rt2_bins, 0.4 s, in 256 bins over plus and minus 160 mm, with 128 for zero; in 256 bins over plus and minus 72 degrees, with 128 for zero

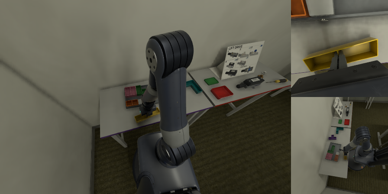R 322 87 22, 0 0 -100, 28 -96 0, 2. Base. Camera 12 144 712, 57 -8 -82, -13 -99 0

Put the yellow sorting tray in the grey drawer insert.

0 129 128 156 128 128 128 255 128 128 128
